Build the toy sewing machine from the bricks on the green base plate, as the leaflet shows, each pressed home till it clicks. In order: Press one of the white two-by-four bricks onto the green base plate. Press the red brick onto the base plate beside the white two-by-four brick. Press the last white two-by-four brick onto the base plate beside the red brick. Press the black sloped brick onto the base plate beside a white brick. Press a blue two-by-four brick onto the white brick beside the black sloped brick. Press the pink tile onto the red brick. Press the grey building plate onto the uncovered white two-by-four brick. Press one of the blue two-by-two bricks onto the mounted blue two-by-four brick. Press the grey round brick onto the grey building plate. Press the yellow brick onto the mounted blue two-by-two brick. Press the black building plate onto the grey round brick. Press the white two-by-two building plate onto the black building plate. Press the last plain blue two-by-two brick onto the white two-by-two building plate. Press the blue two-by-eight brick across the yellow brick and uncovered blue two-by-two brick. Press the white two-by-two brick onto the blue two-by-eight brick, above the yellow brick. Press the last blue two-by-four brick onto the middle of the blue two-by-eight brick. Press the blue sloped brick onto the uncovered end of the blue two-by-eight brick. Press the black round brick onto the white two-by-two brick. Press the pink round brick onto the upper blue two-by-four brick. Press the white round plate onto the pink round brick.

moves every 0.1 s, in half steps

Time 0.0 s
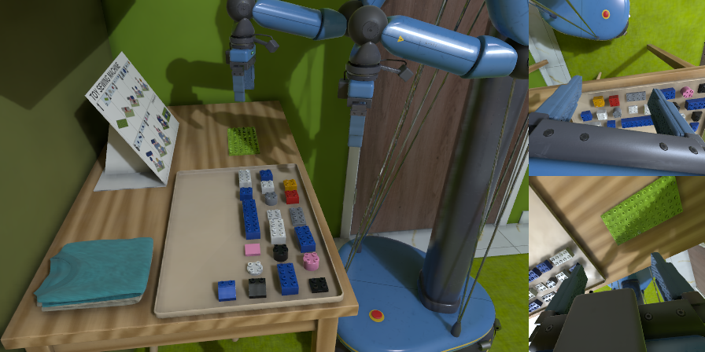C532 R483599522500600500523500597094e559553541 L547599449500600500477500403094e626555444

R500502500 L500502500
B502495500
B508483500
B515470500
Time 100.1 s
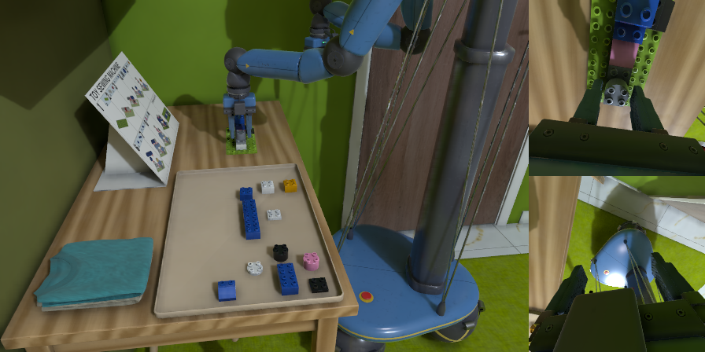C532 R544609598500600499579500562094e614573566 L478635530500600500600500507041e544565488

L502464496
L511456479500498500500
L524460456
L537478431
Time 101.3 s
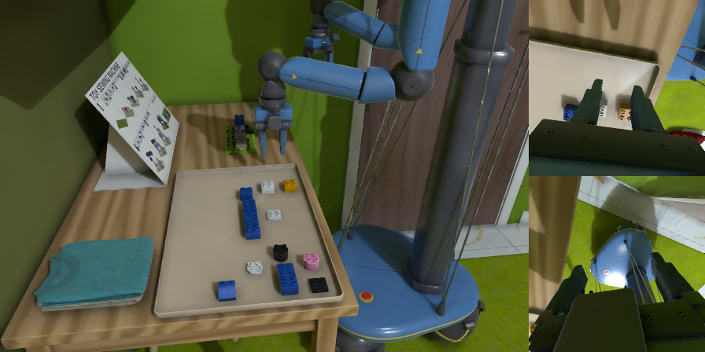C532 R544609598500600499579500562094e614573566 L503628483500600500600500509041e579574466

L547514411
L542516424
L532518442
L519518460498498499500
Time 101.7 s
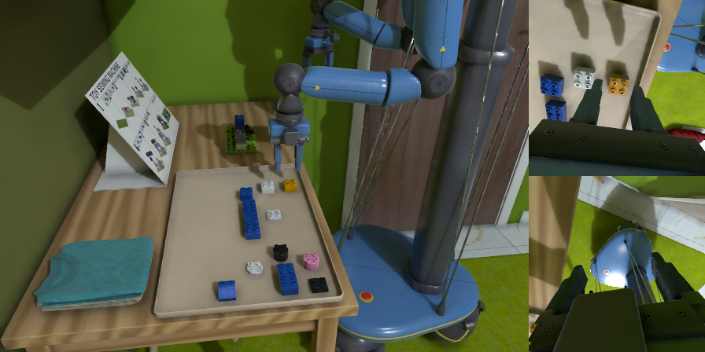C532 R544609598500600499579500562094e614573566 L512631468500600500599500510041e591573466

L511518479
L504514491
hold
hold
hold
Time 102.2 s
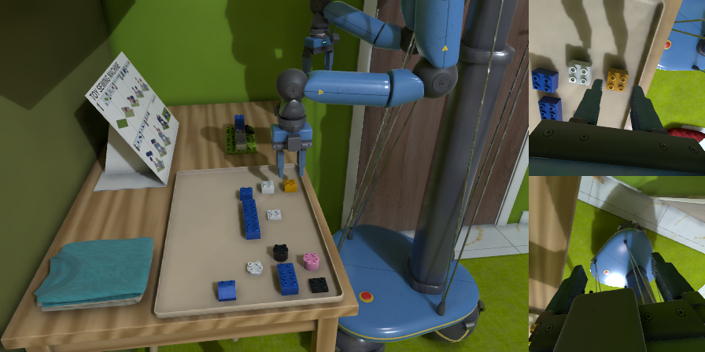C532 R544609598500600499579500562094e614573566 L512633466500600500599500511041e592572467

L500516500
L498530499
L498538499
L498538499
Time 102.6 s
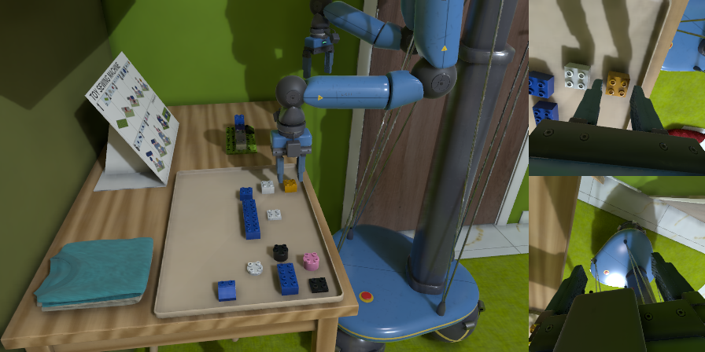C532 R544609598500600499579500562094e614573566 L512638466500600500599500511041e592572467

L500530500
L500520500
hold
L500504500
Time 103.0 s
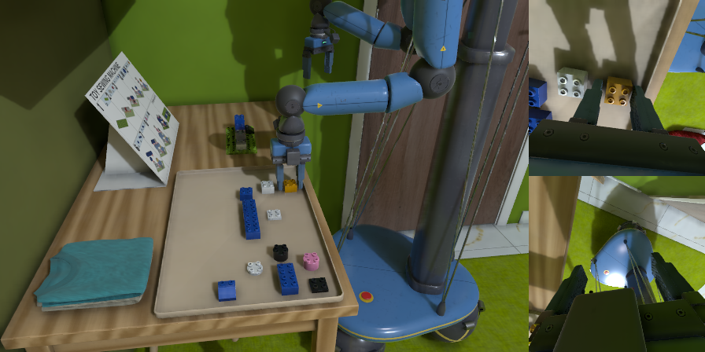C532 R544609598500600499579500562094e614573566 L512643466500600500599500511041e591573467

L500502500500500500460
hold
hold
hold
hold
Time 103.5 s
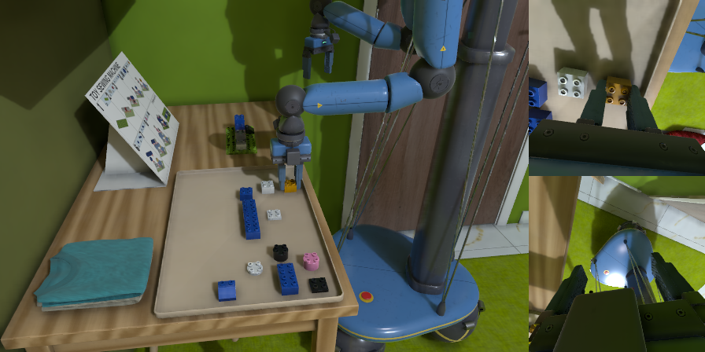C532 R544609598500600499579500562094e614573566 L512643466500600500599500511031e591573467

hold
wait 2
L500484500
L499462502
L495444517
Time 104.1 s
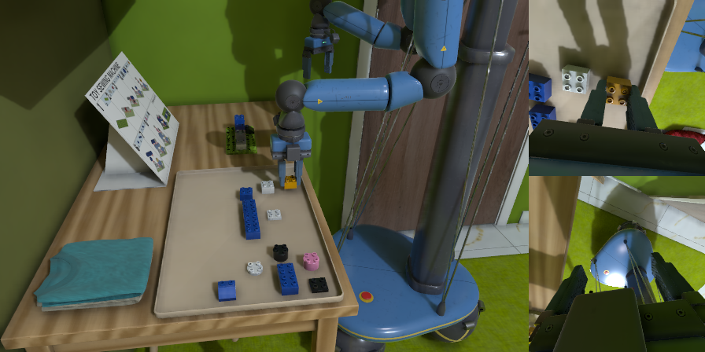C532 R544609598500600499579500562094e614573566 L512638466500600500599500511031e592572467

L487438536
L475450563500502500500
L464468587
L460482598
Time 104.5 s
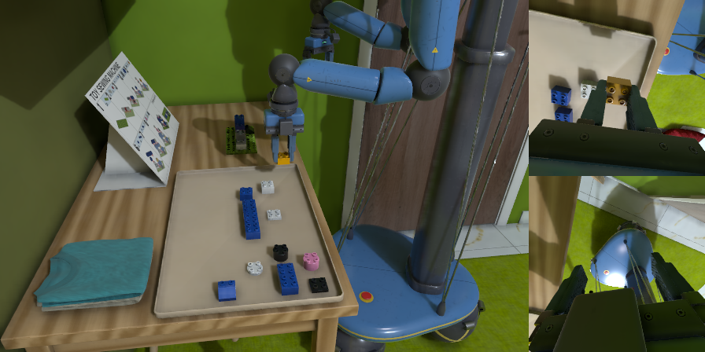C532 R544609598500600499579500562094e614573566 L507627479499600499599501510031e586573465

L458488602
L458490602
L458490602
L458490602
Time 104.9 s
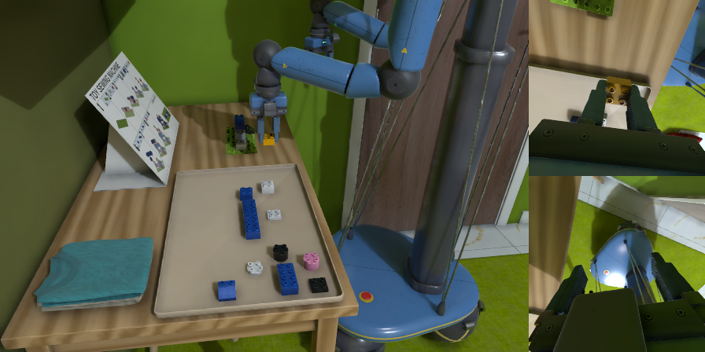C532 R544609598500600499579500562094e614573566 L498624501500600499599500510031e571573470

L458492602502502501500
L458496602
L458498602
L458500602
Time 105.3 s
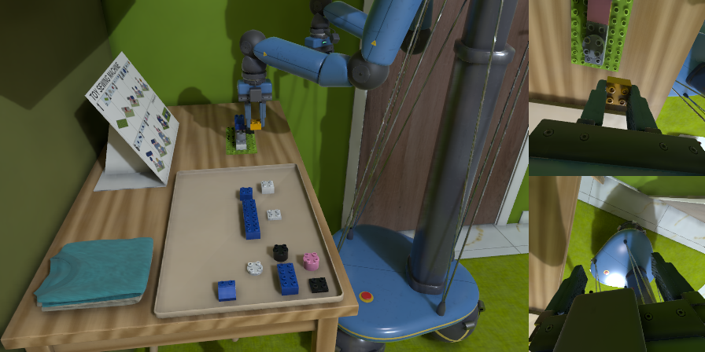C532 R544609598500600499579500562094e614573566 L488623523500600499600500509031e556570481

L459500600
L460500598500502500500
L462502593
L468504578
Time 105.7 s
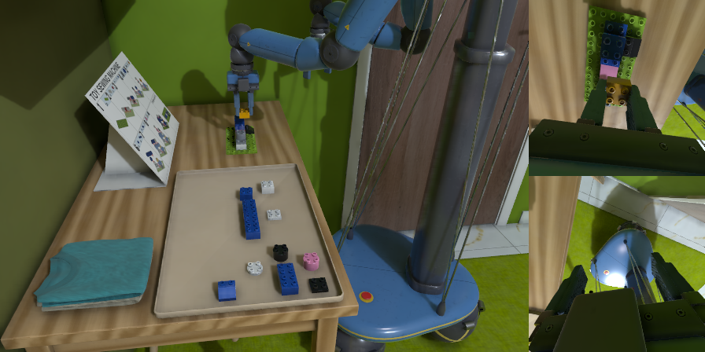C532 R544609598500600499579500562094e614573566 L480622545500600499600500508031e542561495

L476508559
L486510537
L492510518
L495508507502502501500
